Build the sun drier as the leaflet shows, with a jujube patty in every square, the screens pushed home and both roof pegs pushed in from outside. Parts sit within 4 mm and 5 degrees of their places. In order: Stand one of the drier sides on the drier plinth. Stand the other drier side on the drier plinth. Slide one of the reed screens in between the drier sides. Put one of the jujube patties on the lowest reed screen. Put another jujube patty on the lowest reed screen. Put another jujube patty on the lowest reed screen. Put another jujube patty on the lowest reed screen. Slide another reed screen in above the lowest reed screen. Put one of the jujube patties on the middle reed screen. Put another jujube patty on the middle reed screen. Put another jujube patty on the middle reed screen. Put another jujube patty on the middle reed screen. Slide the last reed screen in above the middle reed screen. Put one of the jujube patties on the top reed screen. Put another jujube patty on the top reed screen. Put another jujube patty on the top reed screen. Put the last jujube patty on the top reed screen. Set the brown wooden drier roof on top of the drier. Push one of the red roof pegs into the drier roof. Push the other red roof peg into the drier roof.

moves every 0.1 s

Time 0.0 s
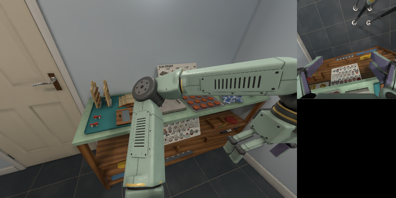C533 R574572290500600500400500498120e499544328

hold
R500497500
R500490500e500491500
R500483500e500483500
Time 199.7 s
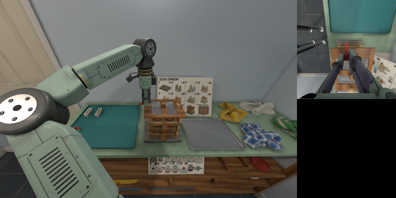C533 R499571356502600500500500600013e437537295

R555496506e531493527
R557497505e534491525
R556498505501499499500e534500529
R556499506e536506532
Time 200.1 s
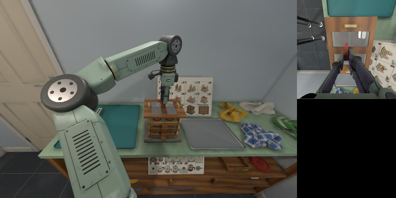C533 R523569359502600500499500600013e452535308

R556501506e539504528
R555503506
R553506505
R541512504
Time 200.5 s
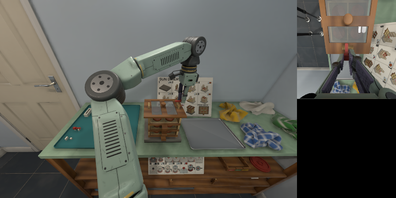C533 R547571361502600499499501600013e470535318

R522521503
R507521502
R500512500500500498500
hold
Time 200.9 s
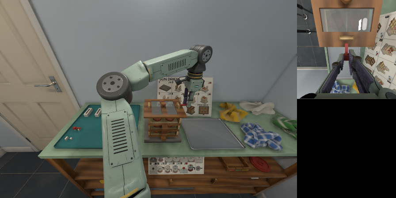C533 R553578362503600500499500600013e473538321

hold
hold
R499501501
R497502501
R496502501
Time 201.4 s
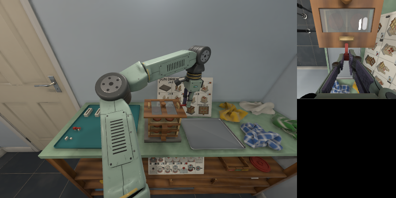C533 R552578362504600500499500600013e472538321

R496500501
R496500500
R495500500
R494500500
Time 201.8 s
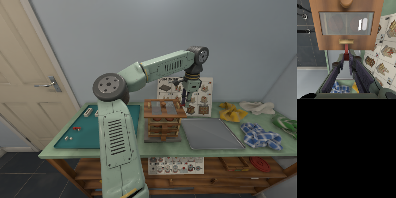C533 R550579362504600500499500600013e470538320

R494500500
R494500500
R493500500
hold
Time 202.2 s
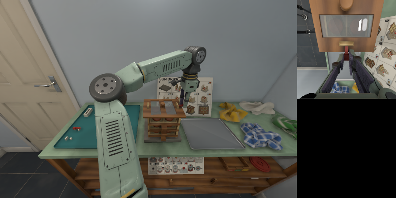C533 R548579362504600500499500600013e468538319

R498500500
R500500500500500501500
hold
R500500500500500500510
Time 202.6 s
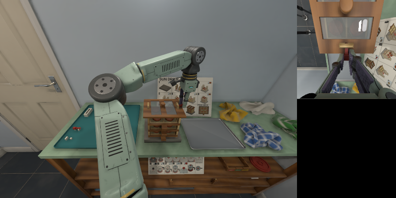C533 R547579362503600500499500600013e468538319

R500500500500500500509
hold
hold
R501500500
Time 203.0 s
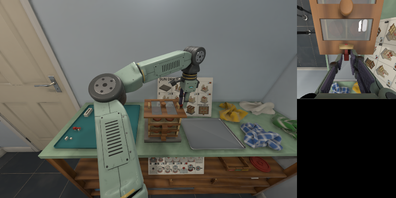C533 R547579362503600500499500600022e468538319

R507499500500500502500
R513498500500500504500
R515499501
R513500503
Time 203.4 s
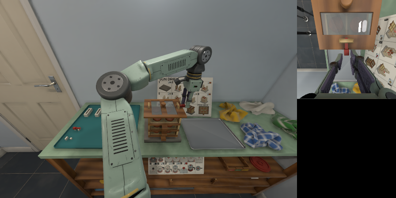C533 R552578362500600500499500600022e474537321

R507500508
R501500513
R495500510
R491500503
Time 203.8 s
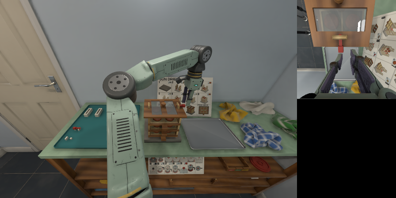C533 R553578366500600500499500600022e477538322

R489500500
R489500499e490503498
R492500500
R494500500
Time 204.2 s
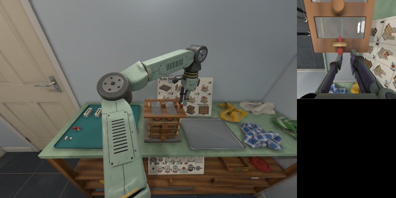C533 R548578366500600500499500600022e473538321

hold
hold
hold
R506489500500500500510
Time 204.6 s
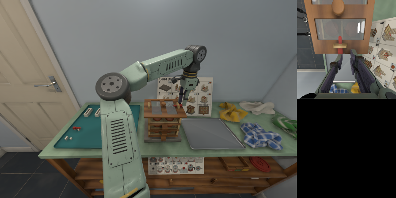C533 R548578366500600500499500600022e472538321

R510478500
R503475500
R488480500
R467490500
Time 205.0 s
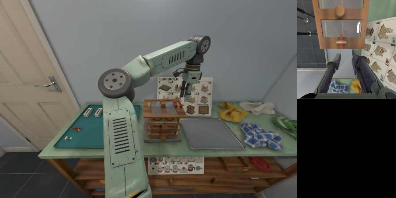C533 R548569366500600500499500600032e475534319

R452499499
R444503499
R444504499e458508483
R443505499e460510482
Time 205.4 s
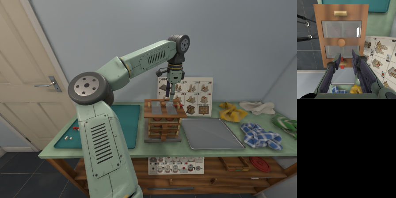C533 R528569366500600500499500600032e457536312

R444505499e463509480
R444505499e466509479
R445505498e468510478
R444509498
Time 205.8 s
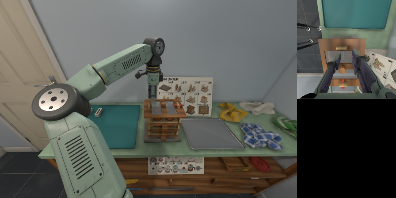C533 R501572365501600500499500600032e442540303

R446512499
R446515499
R447517499
R446519499
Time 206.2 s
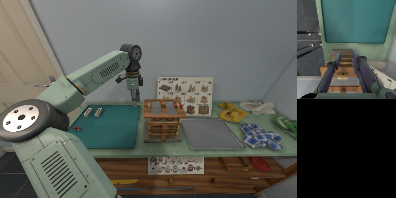C533 R477578364500600500499500600032e430546293

R447519499e480517481
R448519499500501501500e482518482
R448519499e485509478
R446519499e488501476
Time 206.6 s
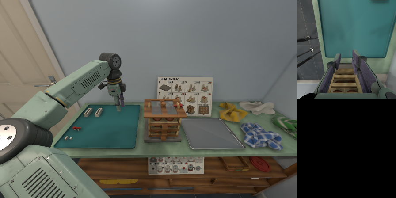C533 R454586364500600500500500600032e422552284

R448518499e490503480
R447519499
R447520499
R448519499
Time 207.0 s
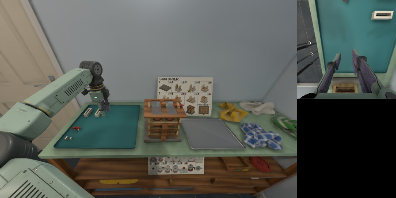C533 R434593363500600500500500600032e418555277

R447519499
R446519499
R448519499
R448518499
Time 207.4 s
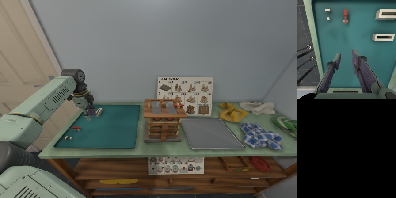C533 R408603362501600500500500600032e416561275

R447518499
R447519499
R450518499
R456516500
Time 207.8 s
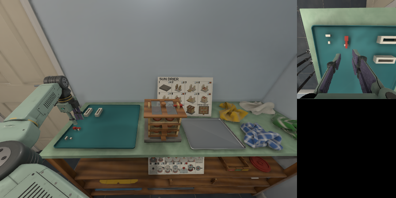C533 R385611361501600500500500600032e416565278

R465513500
R481507501
hold
hold
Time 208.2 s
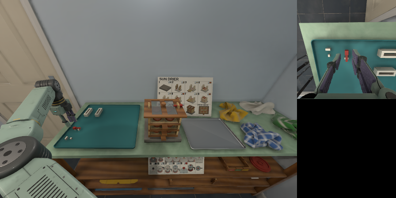C533 R376615361500600500500500600032e417567282

hold
hold
hold
R500513500
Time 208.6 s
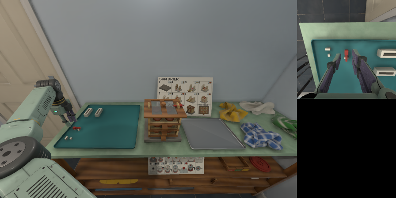C533 R376615361500600500500500600032e417567282

R500526500500499500500
R500529500
R500521500
R500511499
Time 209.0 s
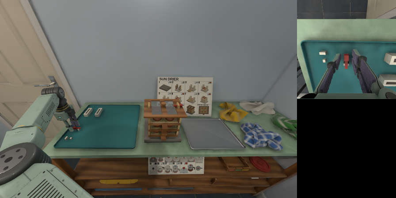C533 R376625361500600500499500600032e416572281

hold
hold
hold
R500500501500500500468
hold
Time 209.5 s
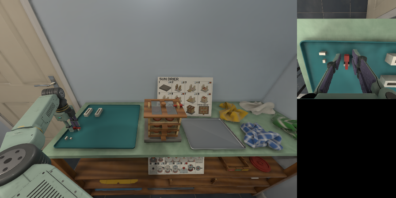C533 R376626361500600500499500600032e415573280

R500500500
hold
hold
hold
